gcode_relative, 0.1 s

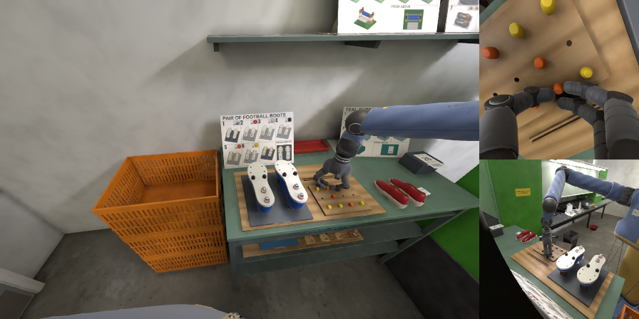R 782 -181 26, 0 0 -100, 14 99 0, 8, tips 0 -18 159, 15 16 160, -15 8 160. Base. Camera 137 26 639, 72 29 -64, 37 -93 0

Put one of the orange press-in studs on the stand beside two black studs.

G91 G1 X0.0 Y0.0 Z0.0 A0.0 B0.0 C0.0 S0.0
M100 (thumb) 0.0 1.2 -1.1
M100 (index) 0.0 -1.0 -1.1
M100 (middle) 0.0 -1.9 -1.3
